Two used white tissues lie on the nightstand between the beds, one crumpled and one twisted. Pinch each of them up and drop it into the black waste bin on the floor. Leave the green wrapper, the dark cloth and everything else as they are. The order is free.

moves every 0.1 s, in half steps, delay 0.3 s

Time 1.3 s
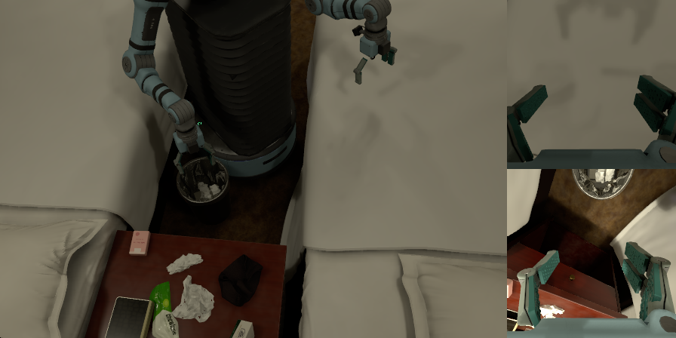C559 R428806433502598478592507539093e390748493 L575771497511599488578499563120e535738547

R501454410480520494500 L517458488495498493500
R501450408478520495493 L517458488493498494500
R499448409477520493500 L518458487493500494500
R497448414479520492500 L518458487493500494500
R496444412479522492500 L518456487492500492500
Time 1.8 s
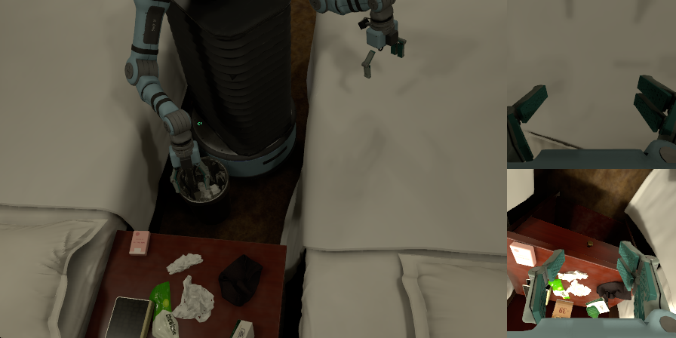C559 R428796410502593463598507521077e395744483 L580761494517597483577498564120e537734545

R495442415479522492500 L516458486492498492500
R495438415479522492500 L517458488492498492500
R493438420479520492500 L518458487492500492500
R492436423476520491500 L518460487492500492500
R492434423476522491500 L517458488492498492500
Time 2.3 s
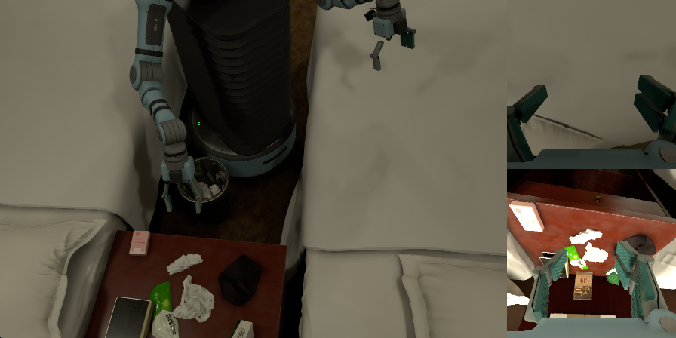C559 R427779384499584446600500498072e404736470 L585748490524594476576497564120e541728542

R489432426478522490500 L516458491493498494500
R492438438481518491500 L514464492495500493500
R493446449482514493500 L512468492495500493500
R492454458484512494500 L508474494
R495464469487510495500 L505480498497500497500
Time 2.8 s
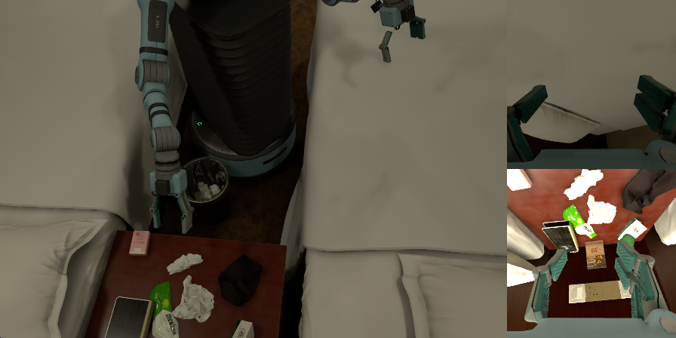C559 R424764365495575434598490481072e410727462 L589738487529591471576497565120e543724540

R497476479490506498500 L504486498
R500486489495504498500 L502492499
R500494496497502499500
hold
hold
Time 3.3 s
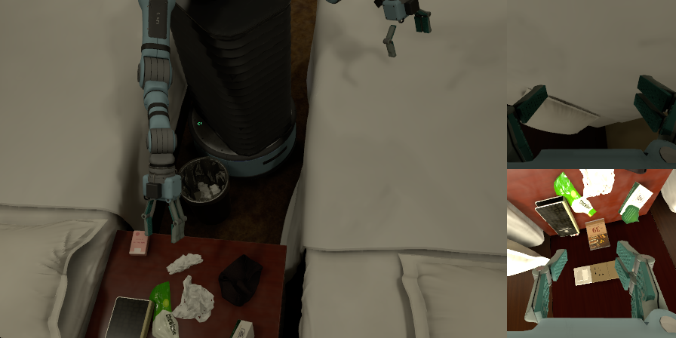C559 R423754356492567427595482474072e415720457 L591732486531589468576496565120e545720539

R501500502 L501500502
R501502502 L501502502
R500510500e500510500 L500510500e500510500
R500520500e500522500 L500520500e500522500
R500530500e500534500 L500530500e500532500
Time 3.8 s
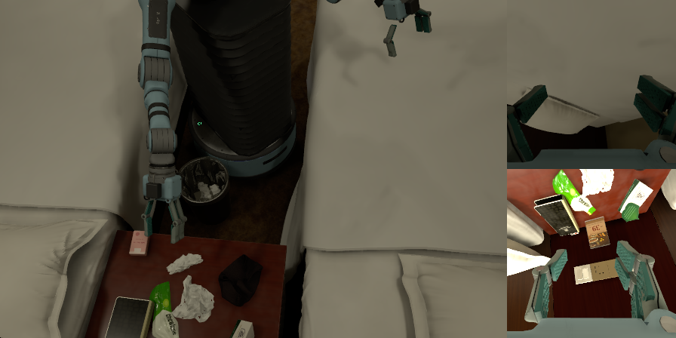C559 R423754356492567426595482474072e415720457 L591732486532589468576496565120e545720539

R500538500e500538500 L500538500e500538500
R500546500e500542500 L500546500e499544503
R500550500e501544502 L500550500e497548503
R500548500e500544500 L500550500e499548503
R500542500e500542500 L500542500e500544500
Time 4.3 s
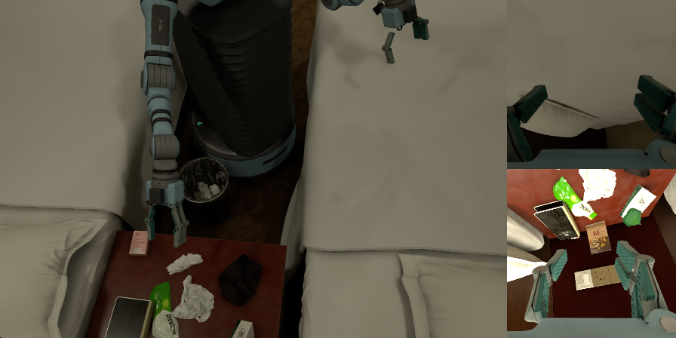C559 R423763356492567426595482474072e415729457 L591741486532589468576496565120e545729539

R500540500e498544501 L500540500e500542500
R500544500e500544500 L500544500e500544500
R498542501e498542501 L500542500e500544500
R500542500e498542501 L501542502e500544500
R500542500e500542500 L501542502e500544500
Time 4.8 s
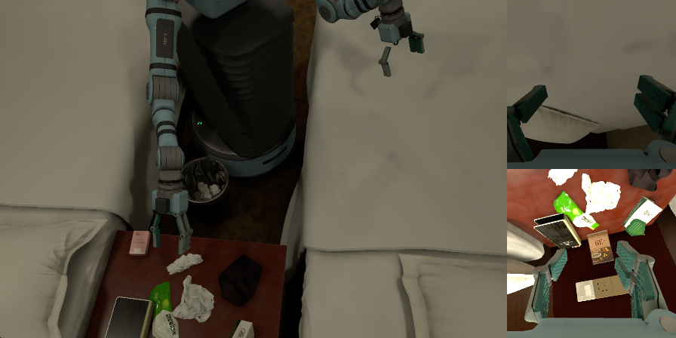C559 R423776355492567426595482474072e415741457 L591754486532589468576496565120e544742539

R501544502e500544500 L498544501e498546501
R500540500e498542501 L500540500e500542500
R500538500e500540500 L500538500e500540500
R500542500e500542500 L500542500e500542500
R500540500e500542500 L500540500e500542500
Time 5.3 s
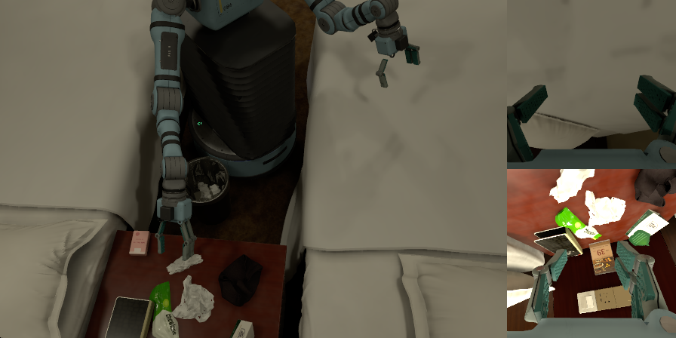C559 R423787356492567426595482474072e415750457 L591765486532589468576496565120e544752539

R500540500e498542501 L500542500e500542500
R500542500e498542501 L501542502e500544500
R500538500e500542500 L500538500e500542500
R500542500e498544501 L500542500e500542500
R498542501e498544501 L500542500e500544500
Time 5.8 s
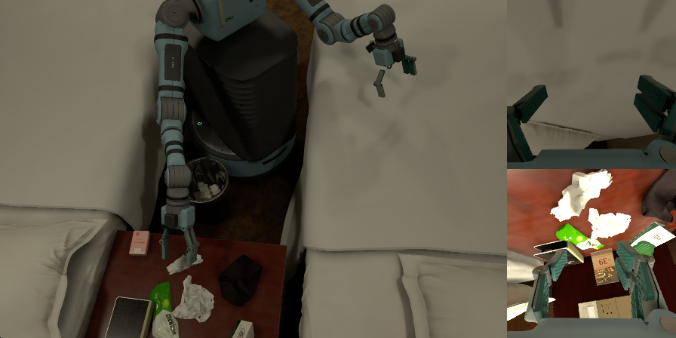C559 R423798355492567426595482474072e415762457 L591777486532589468576496565120e544763539

R500534500e498540501 L500534500e502538499
R501524502e497536499 L498524501e501532497
R501516502e498522501 L498516501e502520499
Re500508500
hold
